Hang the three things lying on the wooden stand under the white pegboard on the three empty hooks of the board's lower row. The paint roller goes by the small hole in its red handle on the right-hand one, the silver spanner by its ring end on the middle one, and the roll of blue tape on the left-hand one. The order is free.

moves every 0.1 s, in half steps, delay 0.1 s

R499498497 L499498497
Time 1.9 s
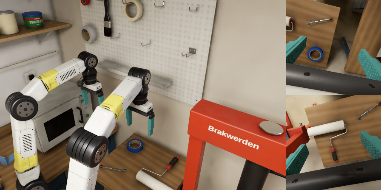C530 R500664453500600500420500560110e459622379 L437664499500600500420500560110e379622439

L503504499
R498500499 L509514505
L527534514501500498500
L545556526503502499491
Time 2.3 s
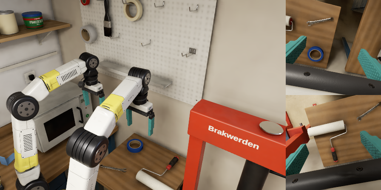C530 R500664453500600500420500560110e459622379 L441668501500600500420500560110e380623440

L559572533503502499500
L567582535504502497489
L569586536505502496500
R497498496 L568588533505502494489
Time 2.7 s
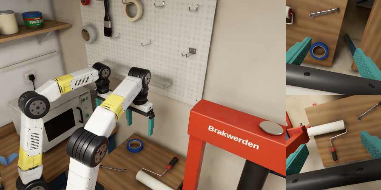C530 R500665453500600500420500560110e459622379 L455686509501600502421500561090e390626448

L565592531509502491500
L562594528512502490488
L562594528512502490500
L562596528513502489489
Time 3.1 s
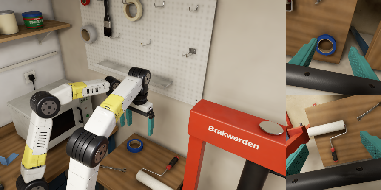C530 R500664453500600500420500560110e459622379 L470708516507599509422500562067e398630453

L561596529513504489500
L561594529514504489496
L563594530513502489500
L563594530512502490500
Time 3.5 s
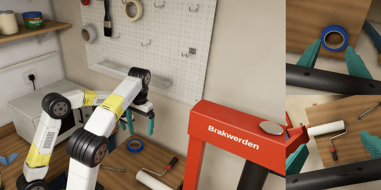C530 R500664453500600500420500560110e459622379 L484730523514597517423500564052e408636459

L559596530512502490500
L556596527512502490500
L545592521509502491500
L534582513508502493500
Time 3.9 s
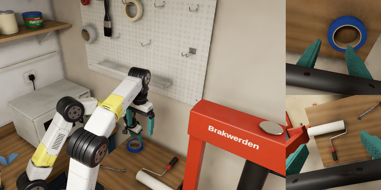C530 R500664453500600500420500560110e459622379 L497751529520595524424500565052e420646465

L519562507
L508536502
L499516502
L498504499501500498500
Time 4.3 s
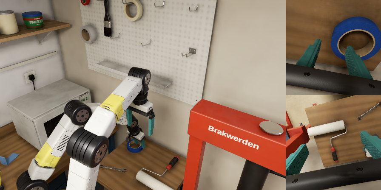C530 R500664453500600500420500560110e459622379 L499761530522594525424500565052e425650467

hold
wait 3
L496498498
L495496497
hold
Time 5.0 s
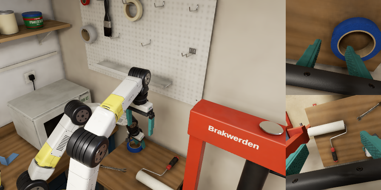C530 R500664453500600500420500560110e459622379 L499761530522594526424500565052e425650467

L498498499
hold
hold
L498502499
L498506499
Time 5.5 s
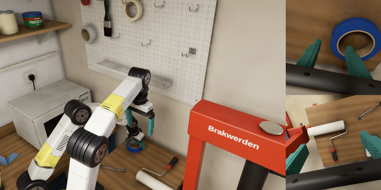C530 R500664453500600500420500560110e459622379 L499761530522594526424500565052e425650467

L497516501
L497526501
L498530499
L498528499503500499500
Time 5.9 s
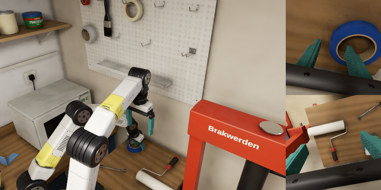C530 R500664453500600500420500560110e459622379 L499767530522594526424500565052e426652468

L498520499
L499512497
L498506499
hold
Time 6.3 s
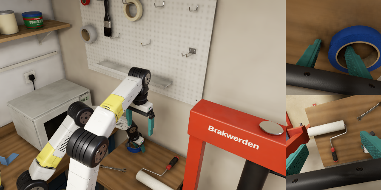C530 R500664453500600500420500560110e459622379 L499770531522594527424500565052e428653469

L498498499
L499498497500500500460
L499498497500500500460
L498498499500500500460
hold
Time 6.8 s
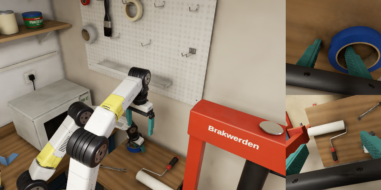C530 R500664453500600500420500560110e459622379 L499771530522594527424500565052e428653469

L498498499500500500460
L498498499500500500476
hold
hold
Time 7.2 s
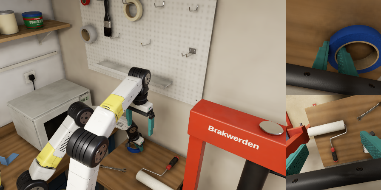C530 R500664453500600500420500560110e459622379 L499770531522594527424499565019e428653469

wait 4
L498488499
L496474500498500499500
L489448503497500501500
L481422506496500503500
L473400509496500503500
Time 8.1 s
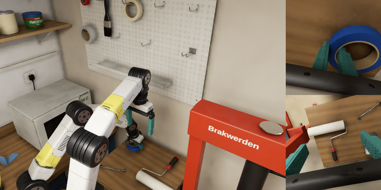C530 R500664453500600500420500560110e459622379 L497762531522594525424500565019e423649468

L467392508496502503500
L462390503498502499500
L458390499500502496500
L455392495503502495500
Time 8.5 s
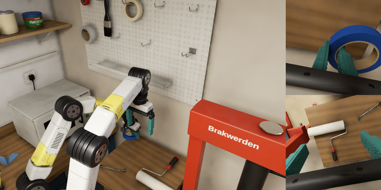C530 R500664453500600500420500560110e459622379 L490739533522595523425502566019e410639463

L454392492504502493500
L455392490505502491500
L455394488505502491500
L455394488504502493500
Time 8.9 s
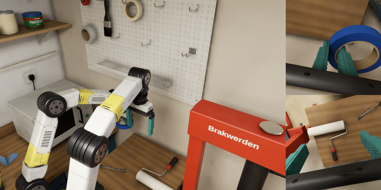C530 R500664453500600500420500560110e459622379 L480714531529592526426504567019e395630454

L453394491504502493500
L453392491503502495500
L454392494502502496500
L455392499
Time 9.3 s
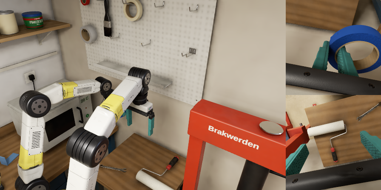C530 R500664453500600500420500560110e459622379 L470691529534590528427506568019e384625447

L458392503503502499500
L460392508
L460390511
L465392516503502499500
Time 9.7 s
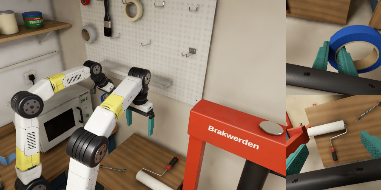C530 R500664453500600500420500560110e459622379 L461666531535589529428506569019e381624445

L467392521508502497500
L469390525511502492500
L474388525515504488500
L479386527522504480500
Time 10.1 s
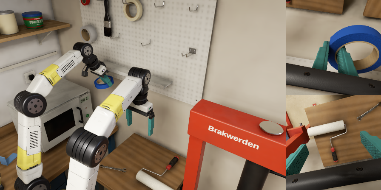C530 R500664453500600500420500560110e459622379 L454642536539586533430505571019e383626450

L484386527528504472500
L490396524533504467500
L494406520537504463500
L499418515538504461500
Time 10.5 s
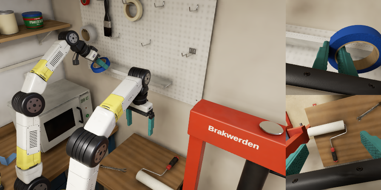C530 R500664453500600500420500560110e459622379 L451618542557566548433504574019e376624444

L502428510536504460500
L505436507536504460500
L506442505536504460500
L508446506536504460500
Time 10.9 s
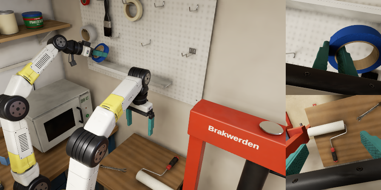C530 R500664453500600500420500560110e459622379 L452602544574531559437502578019e367621432

L509450509534504461500
L513460518527502469500
L518470527520500479500
L518484523511500488500
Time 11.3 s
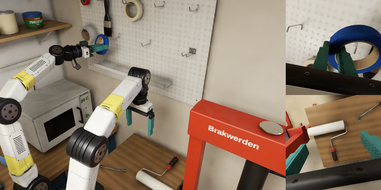C530 R500664453500600500420500560110e459622379 L455592548579497561439500579019e366621431

L511494513
hold
hold
hold
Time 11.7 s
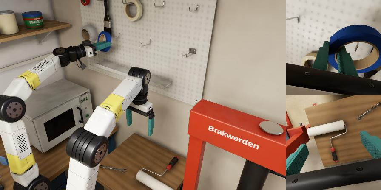C530 R499664453500600500420500560110e459622379 L457591551579493561439500579019e367622433

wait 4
L500498496
hold
hold
hold
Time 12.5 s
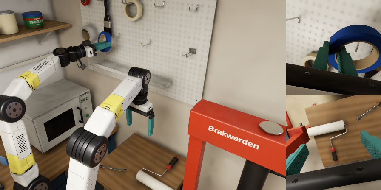C530 R500664453500600500420500560110e459622379 L457591551579493561439500579019e367622433

L504498502501500498500
L508498511505498496500
L514498521506498492500
L521498529507498490500
L525498535510496489500
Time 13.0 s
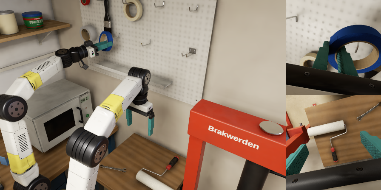C530 R500664453500600500420500560110e459622379 L460591555578488561438500579019e370622437

L525496538511496488500
L525498538511496488500
L525500538510496489500
L518504530507494490500
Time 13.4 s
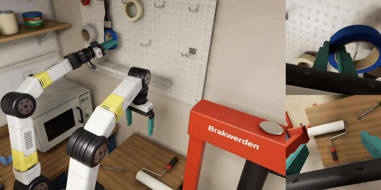C530 R500664453500600500420500560110e459622379 L466592564575477562436500577019e376624446

L513510518506494492500
L507516508505494496500
L504522505504496497500
L504522502502496496500
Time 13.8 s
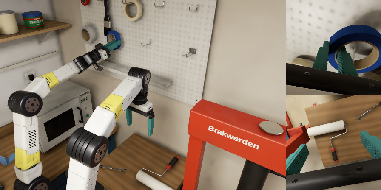C530 R500664453500600500420500560110e459622379 L469595569571471564433500574019e378625448

L504522502502496496500
L502514501503496499500
L500506500
L499502497
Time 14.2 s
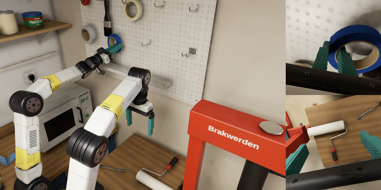C530 R500664453500600500420500560110e459622379 L470599570569469566431500572019e379625448

hold
hold
L499498497500500500523
hold
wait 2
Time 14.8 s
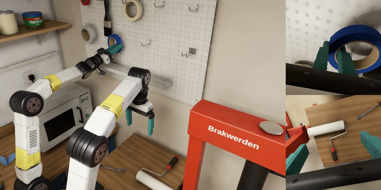C530 R500664453500600500420500560110e459622379 L470599570569469566431500572022e379625448

hold
hold
L495500493
L490502488
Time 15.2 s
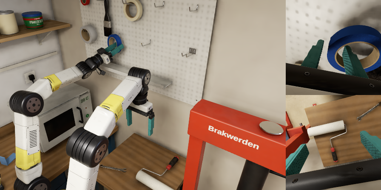C530 R500664453500600500420500560110e459622379 L470600569569469566431500572042e378625448

L482502479
L472506472
L464508465
L463508463
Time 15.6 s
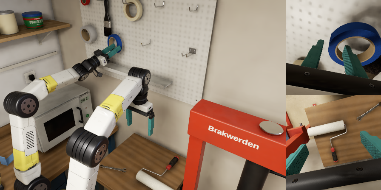C530 R500664453500600500420500560110e459622379 L464601564569469566431500572042e374623442

L469506468
L480504478
L489502487
hold
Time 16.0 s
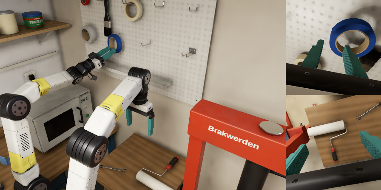C530 R500664453500600500420500560110e459622379 L459603559569469566431500572042e370622437

hold
hold
R495508502501494503500 L492498494499504502504
R490520511502488505500 L485498490498510504516
R484536530504478509500 L477498484497520505500
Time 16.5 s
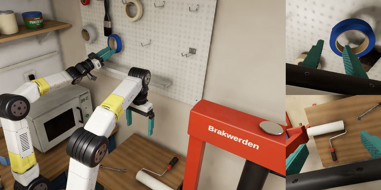C530 R499666454498600500418499557110e459623380 L458602559570470564433499574042e369622436

R481550546506466514494 L468502479496528512528
R478560556507458517500 L462506478494532515500
R473564556509456518484 L460506477493534514513
R468564549511454517500 L459506474493534514500
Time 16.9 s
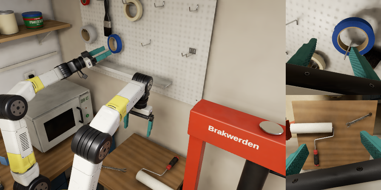C530 R495678465487599502406487532110e463625387 L451603555585478549450497586080e367622438

R465566542514454516473 L457506473495534513513
R459570535516454513500 L457504473495536513500
R456576529517454511489 L457504473494536515511
R450578522517456511500 L457504473495534513500
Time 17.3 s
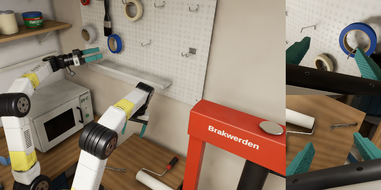C530 R486694475474596505403474495073e466626392 L442605550596490526474498597104e368625446

R448582518519456512488 L462502474496532512504
R448586518520454510500 L473502479495524509500
R450586519520456508488 L483500485497516505500
R451584520522458509500 L492498489
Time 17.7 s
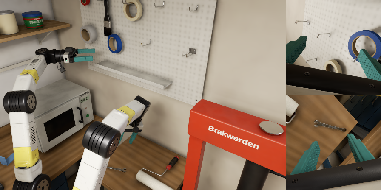C530 R475713480464593507414470459050e469628395 L434606545600500506494501600110e369628456

R454582524524456510494
R458580525526458511500
R459576526526458511500
R461572523527460509500
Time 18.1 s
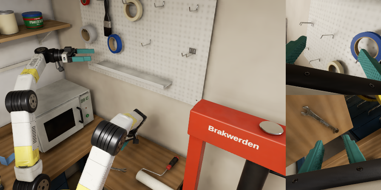C530 R464732486454588510436474428042e476634404 L434606545600500504496500600110e369629456

R462572521529460508500
R462574516529460508500
R464574513529462508500
R469572507526470507500
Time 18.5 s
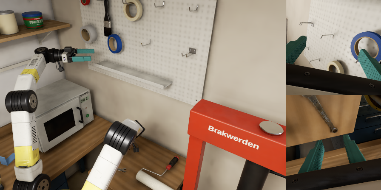C530 R456749491444582512464488408042e486643412 L434606545600500504496500600110e369629456

R478564502521478504500
R488544498512486502500
R495524497506494501500
R499510497
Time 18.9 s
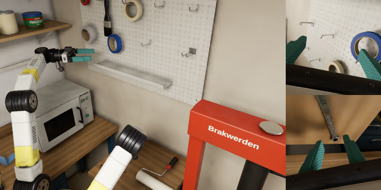C530 R451761491440579513479500402042e492650416 L434606545600500504496500600110e369629456

hold
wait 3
R499498497
R500496496
hold
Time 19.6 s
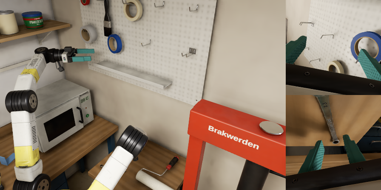C530 R451762491440579513479500402042e492650416 L434606545600500504496500600110e369629456

hold
hold
R499504497
R499510497
R499518497
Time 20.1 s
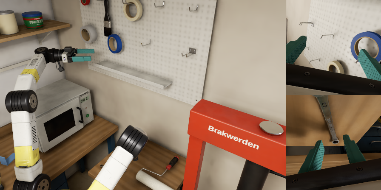C530 R451763491440579513479500402042e492651416 L434606545600500504496500600110e369629456

R499526497
R498526495
R500522496
R501516498
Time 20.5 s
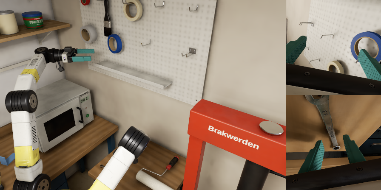C530 R451768491440579513479500402042e494654418 L434606545600500504496500600110e369629456

R501510498
hold
hold
R499498497499502497460
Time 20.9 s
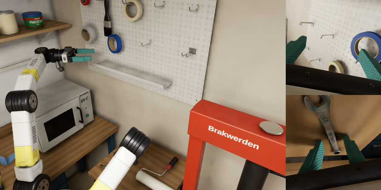C530 R451770491440579513479500402042e495655419 L434606545600500504496500600110e369629456

R499498497499502497460
R501498498500500500460
hold
R499500497500500500473
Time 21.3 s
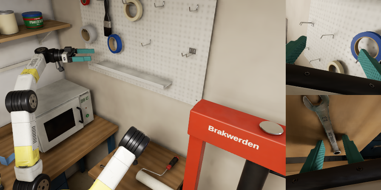C530 R451770491440579513478500402017e494654419 L434606545600500504496500600110e369629456

hold
hold
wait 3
R500488500
R500474504500502500500
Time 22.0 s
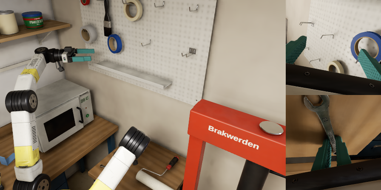C530 R451770491440579513478500402012e494654418 L434606545600500504496500600110e369629456

R501446512500508500500e477474488
R503420520497514501500e467460481
R505400530498520499500e460454473
R508392536498526499500
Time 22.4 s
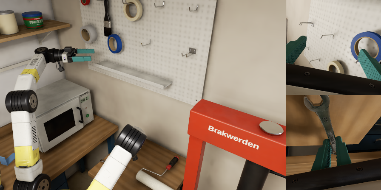C530 R452756495442580517470499405012e487645413 L434606545600500504496500600110e369629456

R512388533499532497500
R517386533502538496500
R517384529505540496500
R518384525507540495500
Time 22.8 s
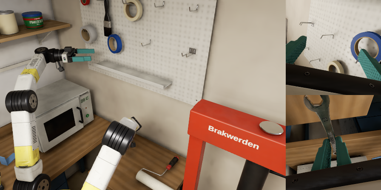C530 R455731503451581532446500416012e476633402 L434606545600500504496500600110e369629456

R521384524507538495500
R522384523507538495500
R520384522508538497500
R518384521508534497500
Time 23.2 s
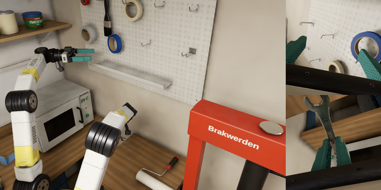C530 R460705509466580549423507436012e465626391 L434606545600500504496500600110e369629457

R520384522508532497500
R518384523507530499500
R518384523506528501500
R515384523506526501500
